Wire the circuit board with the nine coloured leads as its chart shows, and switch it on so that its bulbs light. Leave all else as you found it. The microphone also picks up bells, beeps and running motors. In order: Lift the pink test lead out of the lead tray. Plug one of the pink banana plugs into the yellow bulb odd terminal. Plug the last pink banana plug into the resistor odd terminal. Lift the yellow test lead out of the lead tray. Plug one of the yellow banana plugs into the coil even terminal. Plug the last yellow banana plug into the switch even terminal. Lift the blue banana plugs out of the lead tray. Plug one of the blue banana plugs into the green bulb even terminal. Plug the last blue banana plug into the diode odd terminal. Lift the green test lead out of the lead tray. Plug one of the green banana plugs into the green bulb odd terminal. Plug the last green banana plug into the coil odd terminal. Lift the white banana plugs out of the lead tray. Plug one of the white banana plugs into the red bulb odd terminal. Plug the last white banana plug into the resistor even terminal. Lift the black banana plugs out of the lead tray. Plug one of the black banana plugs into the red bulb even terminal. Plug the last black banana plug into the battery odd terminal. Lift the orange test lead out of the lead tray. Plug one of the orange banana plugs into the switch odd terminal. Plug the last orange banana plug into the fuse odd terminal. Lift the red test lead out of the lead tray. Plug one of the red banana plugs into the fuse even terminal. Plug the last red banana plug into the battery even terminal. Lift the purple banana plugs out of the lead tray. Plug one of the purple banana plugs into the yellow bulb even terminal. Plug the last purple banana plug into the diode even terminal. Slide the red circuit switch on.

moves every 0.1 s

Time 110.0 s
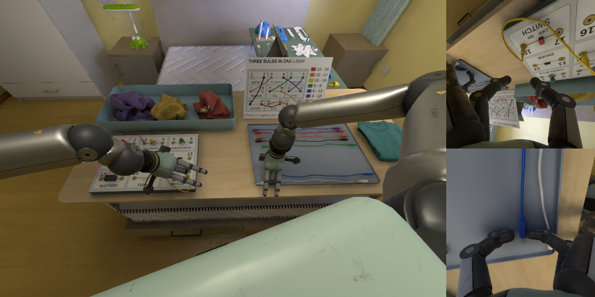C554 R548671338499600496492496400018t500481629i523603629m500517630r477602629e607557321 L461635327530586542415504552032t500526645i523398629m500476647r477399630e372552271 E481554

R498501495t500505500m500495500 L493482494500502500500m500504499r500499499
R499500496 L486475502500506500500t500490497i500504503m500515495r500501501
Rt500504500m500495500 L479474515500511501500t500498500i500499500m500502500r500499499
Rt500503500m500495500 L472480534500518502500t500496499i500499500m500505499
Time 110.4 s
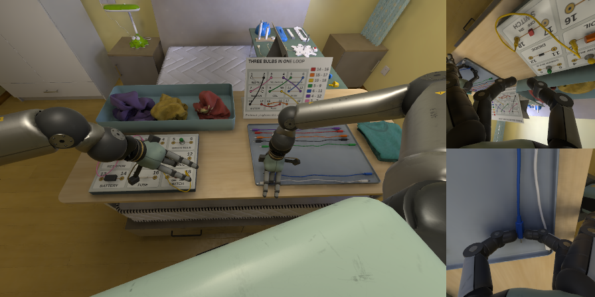C554 R548671337499600496492496400009t500486629i523603629m500512631r477602629e607558322 L455626329533586539420504560017t500520644i523399630m500485644r477399631e368546265 E481554

Rt500499500m500499500 L468490548501523502500t500490497i500503503m500513495r500501501e503491503
Rt500500498i500499501m500498498r500499501 L469501551501523501500t500500501i500501500m500500501r500498498e509496513
R500500499t500502498i500495504m500496497r500497503 L472509546502521501500t500503502i500499499m500493503e515500520
Ri500493506r500495505 L478512535502516501500
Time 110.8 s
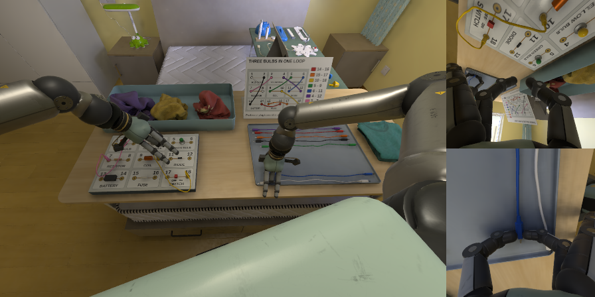C554 R548671337499600496492496400007t500486628i523601630m500511630r477602630e607557321 L443626349542586527444502583014t500518644i523401633m500487645r477400631e371544269 E481554

Rt500503499i500494505r500494505 L485508524502511501500t500503501r500497497
Ri500494505m500496499r500494505 L493504510501506501500
Ri500494505r500494505 Lm500499500
Rr500493505
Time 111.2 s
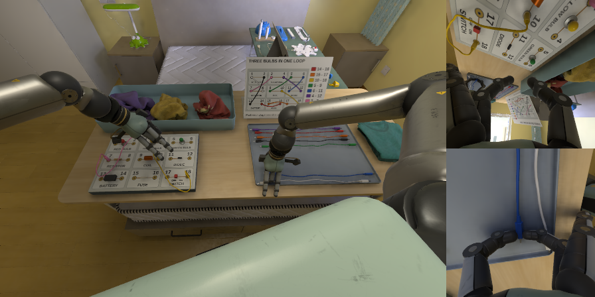C554 R548671336499600496492496400006t500486629i523593637m500510630r477595636e607557321 L439628356544587524453500588022t500521645i523399630m500481647r477400631e374544273 E481554

Rt500503499m500495498
Rr500497502
R500497499r500497502
R499493499500501500500
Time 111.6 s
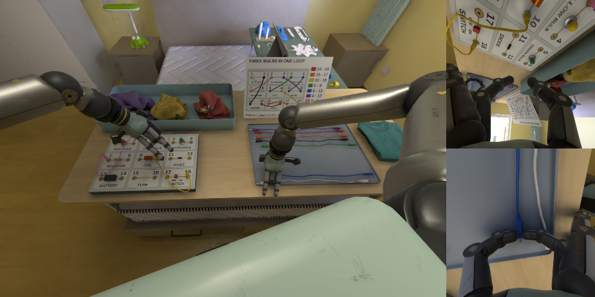C554 R548670336499600496492496400005t500487629i523591638m500509630r477589640e607557321 L439628356544587524453500588022t500521645i523399630m500481647r477400631e374544273 E481554

R497485500499503501500
R494475500499507503500
R489463501497516507500
R483453503494525511500
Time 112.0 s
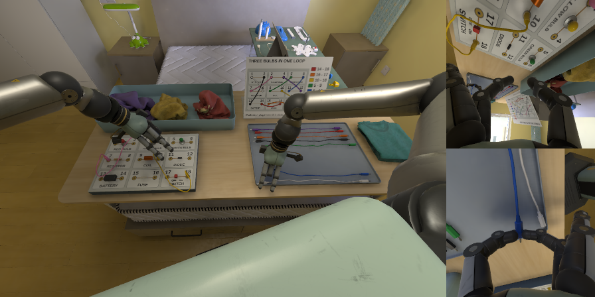C554 R544658337491599493475491404005t500487629i523591639m500509630r477588641e611554318 L439628356544587524453500588022t500521645i523399630m500480647r477400631e374544273 E481554

R480447503491529514500
R478443503489531514500e517487484
R477443503487531514500e511487485
R476443504485531514500
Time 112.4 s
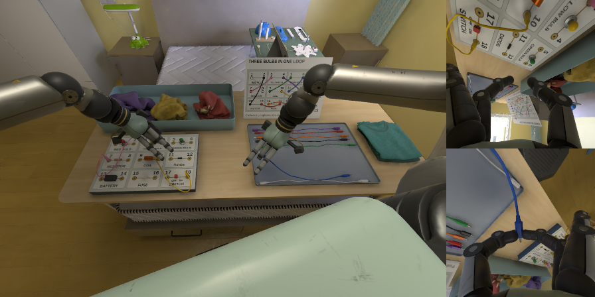C554 R534634339466593487439468428005t500487629i523591639m500509630r477588641e618549310 L439628356544587524453500588022t500521645i523399630m500480647r477400631e374545273 E481554

R476443504482530513500 L499500499
R477444504481529513500
R477446505479528512500
R479450507477526512500
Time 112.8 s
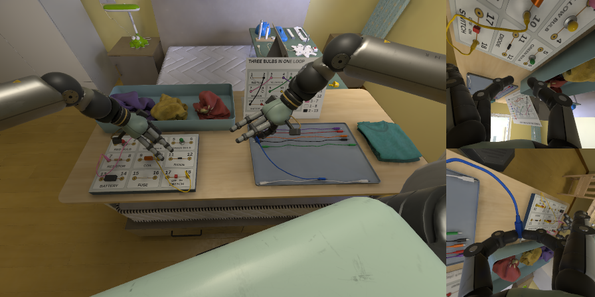C554 R523611342443580482425440471005t500487629i523591639m500509630r477588641e622547306 L439628356544587524453500588022t500521645i523399630m500480647r477400631e374545273 E481554

R481453510475526512500
R483457512474524511500
R483459514472522511500
R483459514470521511500
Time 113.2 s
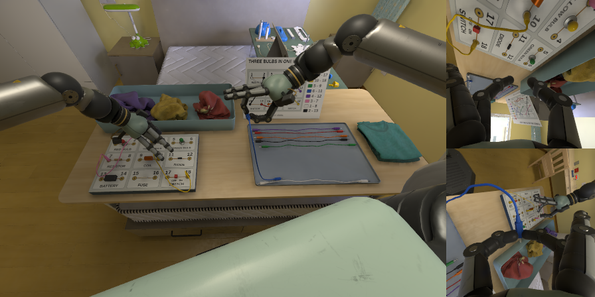C554 R515591348424561477435428524005t500487629i523591639m500509630r477588641e622547305 L439628356544587524453500588022t500521645i523399630m500480647r477400631e374545273 E481554

R483460514469520510500e498500503
R484460513469518510500
R483459513468516510500
R483460513467513510500
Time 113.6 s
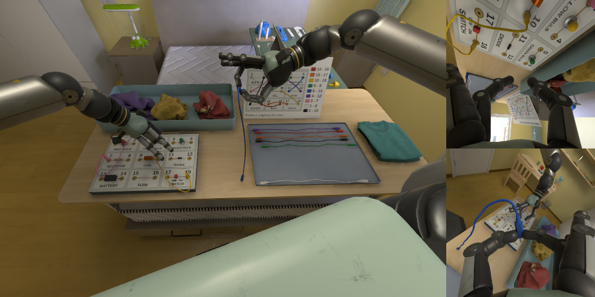C554 R509576353412541476454439565005t500487629i523591639m500509630r477588641e622548306 L439628356544587524453500588022t500521645i523399630m500480647r477400631e374545273 E481554

R483460514466511510500
R483461514465510510500
R481460513465508510500
R479462513467505509500
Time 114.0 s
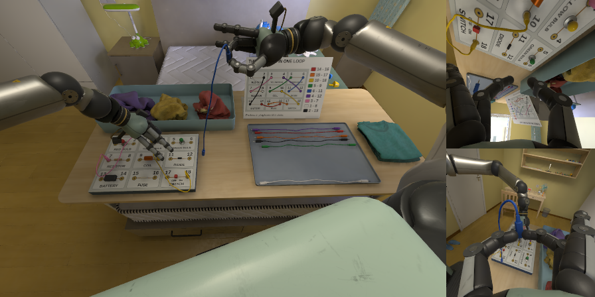C554 R500556361404511475473481594005t500487629i523591639m500509630r477588641e619552309 L439628356544587524453500588022t500521645i523399630m500480647r477400631e374545273 E481554

R471468514474503507500
R461476516483502505500e469519529
R452482517492501503500e458522534
R447487517e449520536
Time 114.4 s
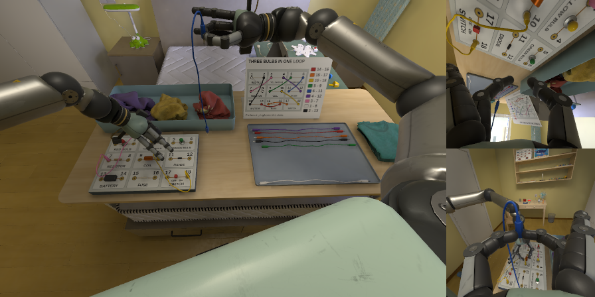C554 R483546369403500475475500597005t500487629i523591639m500509630r477588641e607560321 L439628356544587524453500588022t500521645i523399630m500480647r477400631e374545273 E481554

R446488517500501500500e445514533
R450490515500501500500e449505527
R461493510e460500519
R475496506e472500511
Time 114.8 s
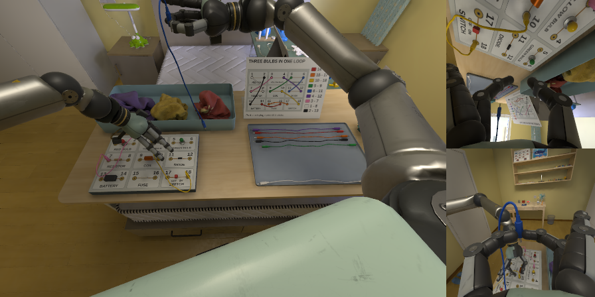C554 R466543375403500475475501597005t500487629i523591639m500509630r477588641e587563332 L439628356544587524453500588022t500521645i523399630m500480647r477400631e375544272 E481554

R489499502e484502506
R498502500e493503502
R501504499e497504499
R501504499
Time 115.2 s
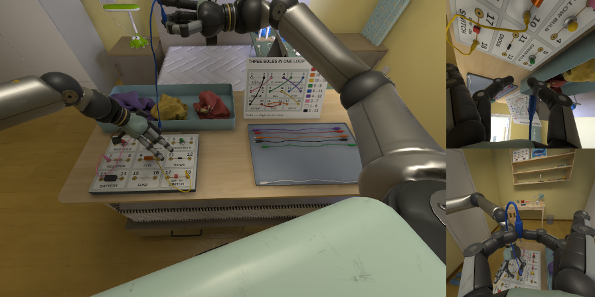C554 R462545376403500476476500597005t500487629i523591639m500509630r477588641e583564334 L439628356544587524453500588022t500521645i523399630m500480647r477400631e374545273 E481554

R500504498
R500504498
R500504498
R500504498
